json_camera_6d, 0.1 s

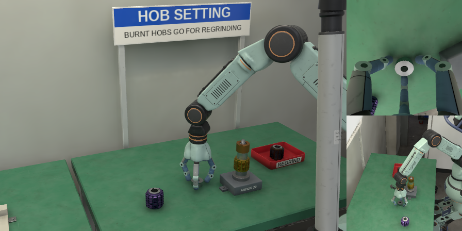R 82 224 1354, 0 94 35, 78 22 -59, 56, tips 0 -36 147, 31 18 147, -31 18 147. Camera 701, 0 -94 -35
{"arm": {"position": [0.082, 0.224, 1.354], "rotation": [0.627, -0.274, 0.729, 0.779, 0.215, -0.589], "gripper": 0.056, "thumb": [0.000, -0.036, 0.147], "index": [0.031, 0.018, 0.147], "middle": [-0.031, 0.018, 0.147]}}

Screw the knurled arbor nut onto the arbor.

{"arm": {"position": [0.082, 0.224, 1.353], "rotation": [0.627, -0.274, 0.729, 0.779, 0.216, -0.588], "gripper": 0.050, "thumb": [0.000, -0.031, 0.147], "index": [0.026, 0.015, 0.147], "middle": [-0.027, 0.015, 0.147]}}
